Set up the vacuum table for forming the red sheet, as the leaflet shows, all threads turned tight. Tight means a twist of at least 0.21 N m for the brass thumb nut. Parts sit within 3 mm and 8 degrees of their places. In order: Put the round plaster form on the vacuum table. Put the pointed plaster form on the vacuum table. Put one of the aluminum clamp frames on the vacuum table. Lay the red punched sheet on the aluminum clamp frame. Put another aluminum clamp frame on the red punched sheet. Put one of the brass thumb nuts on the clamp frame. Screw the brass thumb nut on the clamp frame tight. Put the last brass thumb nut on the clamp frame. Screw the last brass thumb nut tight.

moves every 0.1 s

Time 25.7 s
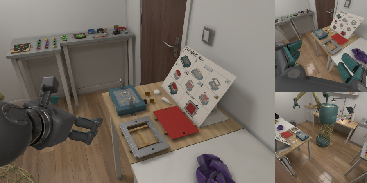C533 R463578347513555582590529466112e370477351

hold
B500500502
B501500506
B502500512
B502500519
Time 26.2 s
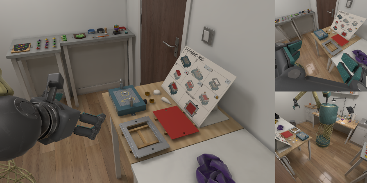C533 R465578352511555582590529468112e372477353

B503500525
R500500502 B504500531
B504500536
B505500543
B506500547
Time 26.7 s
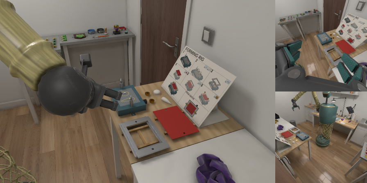C533 R472578377500555583594529481112e379477365

R500499501 B506500553
B506500557
R499499501 B507501562
B508501566
R500500502 B509501570
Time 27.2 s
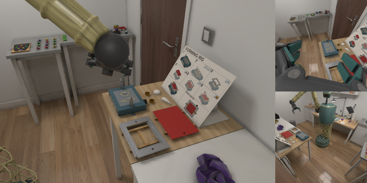C533 R475578422480555581596529504112e387477387

B509501572
B509501575
B510501579
B510501581
B510501582
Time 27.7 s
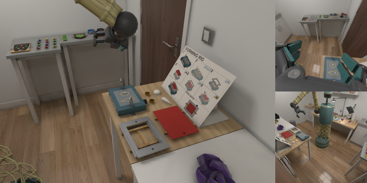C533 R465578479457555571590529532112e391477419

B510501583
B510501583
B510501583
B510501583
R499500500 B510501583
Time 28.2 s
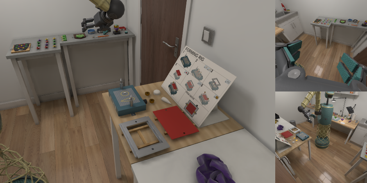C533 R438578528438555556577529557112e384477453

B509501580
B509501580
B509501578
B509501574
B509501572
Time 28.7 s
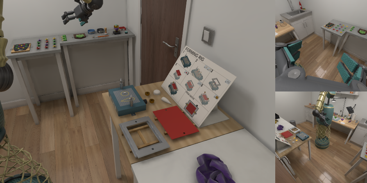C533 R393578573424555533555529579112e368477481

B508501569
B508501565
B507501562
B506501556
R501499499 B506501552
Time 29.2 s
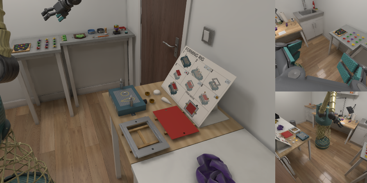C533 R352578594418556514535529589112e349477500

B506501546
B505501541
R500500499 B504501535
B503501530
R501499499 B503501524
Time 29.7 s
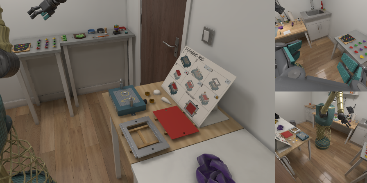C533 R329578601417556503523529593112e336477509

B502501519
R501500500 B501501512
B501501506
B503501502
B510501500
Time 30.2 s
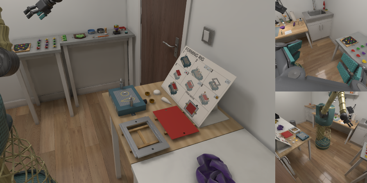C533 R321578603417555500519528594112e332477511

B520501498
B529500495
B537500492
B545500494
B552500494
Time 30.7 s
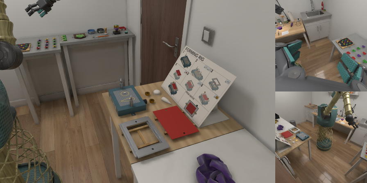C533 R315578623417555499518528594112e327476529

B557499493
B562499494
B565499496
B565499496
B566499497
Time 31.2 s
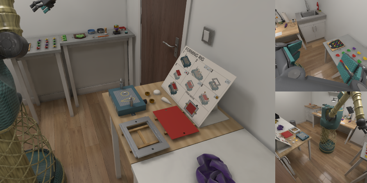C533 R307578657417555500519529594112e319477561

B564499498
B561499499
B556499499
B551499500
B544499501
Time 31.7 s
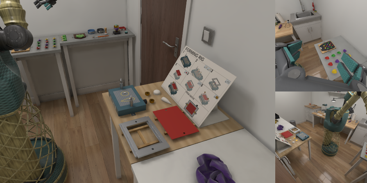C533 R300578687417555500519529594112e311477592

B537499502
B528499502
B519499502
B509499502
B502499500
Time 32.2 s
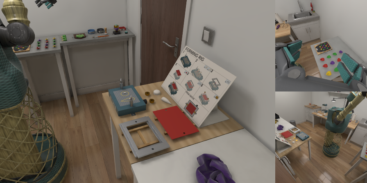C533 R297578698417555500519529594112e308477606

B500499495
B501499489
B501499483
B502499478
R501499499 B503499472
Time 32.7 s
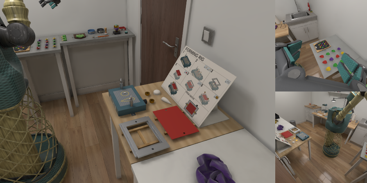C533 R306578697417555504524529593112e312477605

R501499499 B503499467
B503499463
B504499458
B505499453
R501500500 B505499448
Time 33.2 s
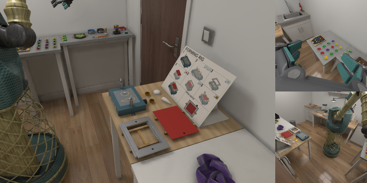C533 R337578691419555518539529587112e325476600

R501500500 B505499444
B506498441
B507498437
B507498433
R500500499 B506498431
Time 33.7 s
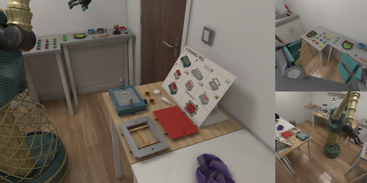C533 R378578675426555537559529575112e344477590

B507498429
B507498424
B507498423
B508498421
B508498420
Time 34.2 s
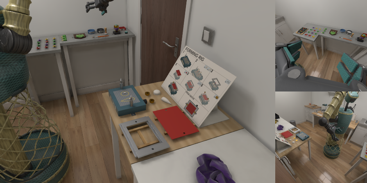C533 R421578642440555558579529554112e363476571

B507498418
B507498417
B508498416
B508498416
R500500500 B507498418
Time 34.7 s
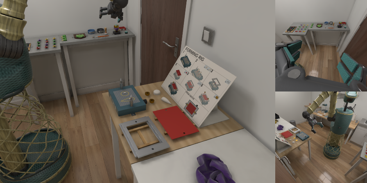C533 R454578593462555574592529526112e376476545

B507497417
B507497418
B507497419
B507497422
B506497423
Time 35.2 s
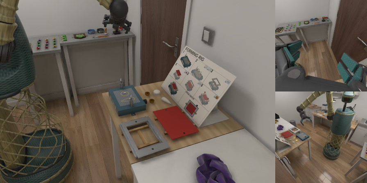C533 R469578539487555582596529496112e381476517

B506497425
B506497425
B506497427
B505497431
B505497436
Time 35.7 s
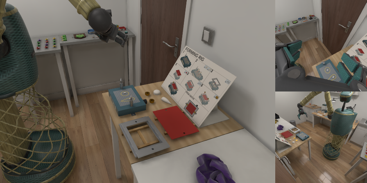C533 R469578494507555583592529473112e377476492

R500499502 B505497438
B505497443
B505497447
B505497451
B504497457
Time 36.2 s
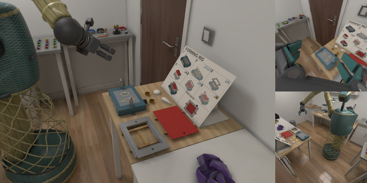C533 R459578454526555579583529452112e369477474

R500500502 B503497460
B503497466
B503497470
B503497475
B502497481
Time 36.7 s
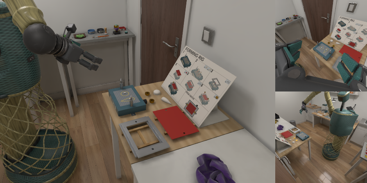C533 R450578435535555575577529443112e363476465

B501497487
R501499503 B501497491
hold
hold
B500500500
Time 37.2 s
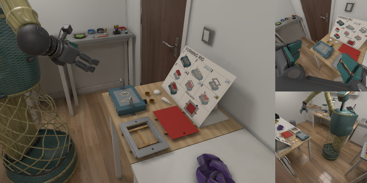C533 R449578433537555575576529442112e361476463

R500500501
R502501503501501501500
R506505506504502502500
R510509510506503502500
R512511514508504503500e506505490
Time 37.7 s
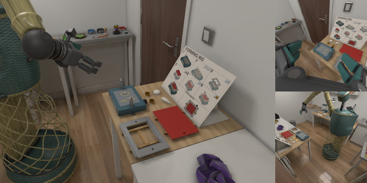C533 R452581436538551577573535441112e363478462

R514513518511505505500e508506487
R517515521513507506500e511508486
R520517524515508507500e513510486
R521519527517508509500e515513483
R522520530519509510500e516515481
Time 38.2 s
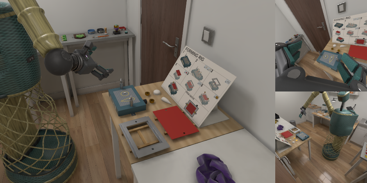C533 R461589447542537583560558444112e370483455

R523521532522511512500e517516479
R523521534524512514500e518519477
R524521535527512516500e519521476
R523520535529512518500e520524475
R522520535531512520500e519526473
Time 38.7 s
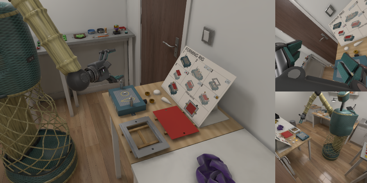C533 R475601468554508584524594476112e381494443

R522519534533512522500e519528472
R521518532535512523500e518530472
R520517530537511525500e518532471
R518516527539511526500e516534470
R516516524540511527500e514535470
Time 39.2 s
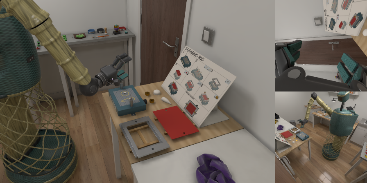C533 R486611484573484567479588544112e391511427

R514517522542510528500e513538470
R513516518544509528500
R511517515546509528500
R508517512546509527500
R505517510547508527500e504541470
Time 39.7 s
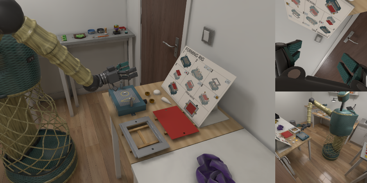C533 R493620493592484537464507593112e397533412

R503517508547508526500e501541469
R501517506548508526500e500541472
R498516505547509524500e498539474
R496514504546509523500e495539474
R494513502545509522500e492539474
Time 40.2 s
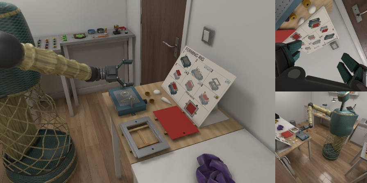C533 R492628495599505516493425566112e397555396

R492511501544510521500e491535477
R490511501543510520500e490535479
R489508501542511518500e488533478
R488505500540511517500e487531480
R488503500538511517500e486529481
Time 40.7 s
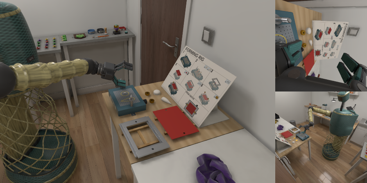C533 R486633495593535512536409479112e391574384

R487502500536510516500e484528481
R487501499533510515500e484526483
R487498498530510514500e484523484
R488497499529510513500e486520487
R488496498526509512500e486518488
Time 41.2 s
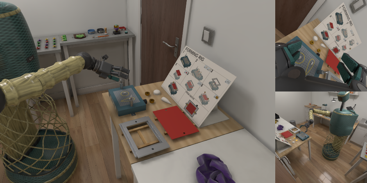C533 R479632494584550520547451426112e383588375

R489495499523508511500e487517490
R490496498521508510500e487517490
R491494498518507509500e489512492
R492495498515506508500e490510493
R493496499512505506500
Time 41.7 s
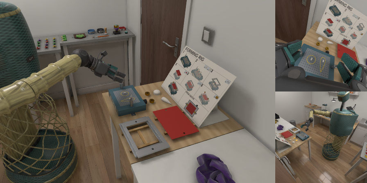C533 R474630493578556528542486410112e377596370

R495496499510504505500
R496498499508502504500
R498498499504501502500
R499499500502501501500
hold
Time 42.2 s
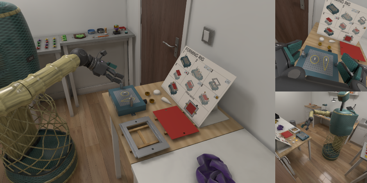C533 R472629492576557531538501407112e374597368

hold
R507497503499500501500
R516495506500501503500e515497511
R527501511500503508500
R536510514500505514493
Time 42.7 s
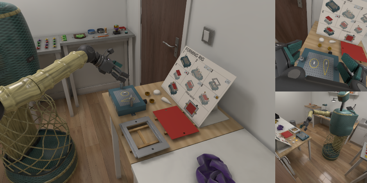C533 R481629496571564529535504406112e381595373

R542516516500507519500
R543520516499509523480e546490544
R542522516498511525500e548493551
R541523516497512526478e547496557
R541524516496513526500
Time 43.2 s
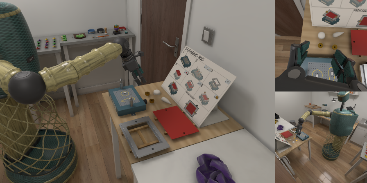C533 R505641505539591516512512401073e405591399

R540525515495514525485
R537525514495513522500
R534525513494511518500
R532526512494509515500
R529526511495508511500
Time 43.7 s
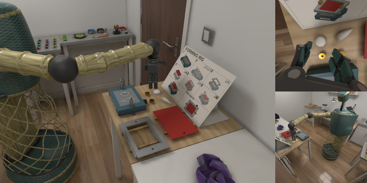C533 R523654512506600504489504401064e424592438

R521523508496505506500
R512518504
R506511500
hold
hold
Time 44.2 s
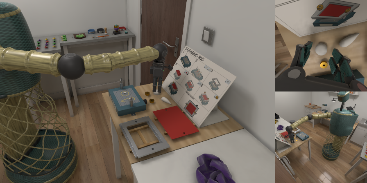C533 R529662514500600500485500401064e427596452

R500500500
hold
R500504500500501500500
R499509500
R499513500
